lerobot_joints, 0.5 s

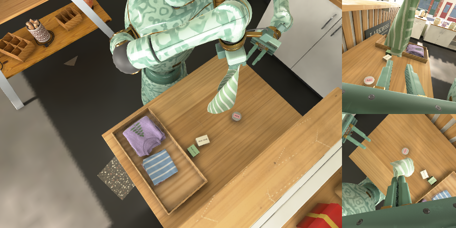R joints 149 15 -89 73 -91 116 -37, 500 -6 452, 13 28 -95, 91 -42 0, 2. L joints 114 87 -93 130 -39 41 -72, 455 187 278, 28 -92 -26, -96 -29 0, 26. Torso joints 178. Base. Camera 712 -375 1011, -30 18 -94, 53 85 -1
{"right_j1.pos": 149.4, "right_j2.pos": 14.8, "right_j3.pos": -88.5, "right_j4.pos": 73.0, "right_j5.pos": -90.7, "right_j6.pos": 115.5, "right_j7.pos": -37.3, "right_grip.pos": 2, "left_j1.pos": 113.7, "left_j2.pos": 87.5, "left_j3.pos": -93.3, "left_j4.pos": 129.9, "left_j5.pos": -39.4, "left_j6.pos": 41.1, "left_j7.pos": -72.4, "left_grip.pos": 24, "t1.pos": 177.9, "forward.pos": 0.0, "left.pos": 0.0, "turn_left.pos": 0.0}

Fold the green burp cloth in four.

{"right_j1.pos": 151.3, "right_j2.pos": 15.9, "right_j3.pos": -88.8, "right_j4.pos": 76.5, "right_j5.pos": -92.6, "right_j6.pos": 115.0, "right_j7.pos": -22.1, "right_grip.pos": 0, "left_j1.pos": 122.5, "left_j2.pos": 79.3, "left_j3.pos": -102.2, "left_j4.pos": 132.5, "left_j5.pos": -50.0, "left_j6.pos": 26.8, "left_j7.pos": -51.3, "left_grip.pos": 24, "t1.pos": 176.2, "forward.pos": 0.0, "left.pos": 0.1, "turn_left.pos": 0.0}
